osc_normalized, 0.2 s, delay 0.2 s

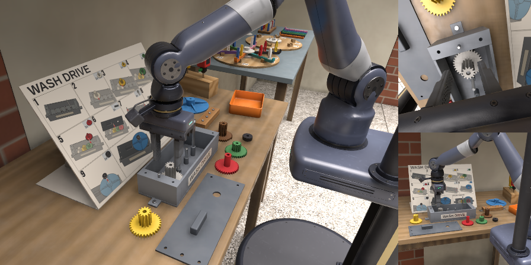R 429 375 95, 0 0 -100, 100 0 0, 44. Base. Camera 154 855 493, 33 -79 -51, -91 -41 4

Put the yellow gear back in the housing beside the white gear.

[-0.026, 0.239, -0.071, 0.000, 0.000, 0.000, 0.21, 0.000, 0.000, 0.000]
